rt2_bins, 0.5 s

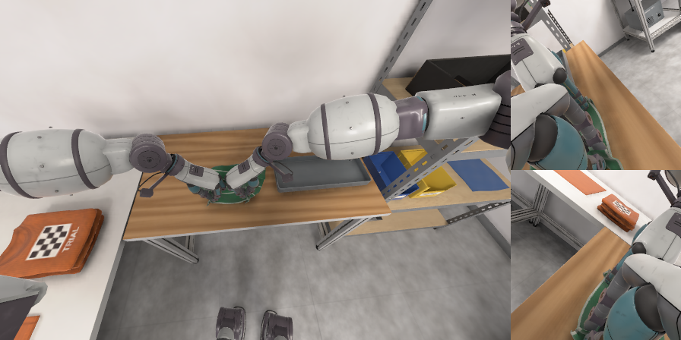R 478 92 855, 1 0 -100, -34 94 0, 0, tips 21 40 152, 29 57 153, 7 56 152. L 452 202 855, 0 -1 -100, -20 98 -1, 0, tips 20 -49 152, 30 -67 154, 6 -66 153. Camera 187 9 1432, 57 7 -82, 13 -99 0

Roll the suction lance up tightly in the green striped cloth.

0 187 139 173 128 128 104 255 128 128 128 128 128 128 128 128 128 186 140 174 130 128 128 255 128 128 128 128 128 128 128 128 128
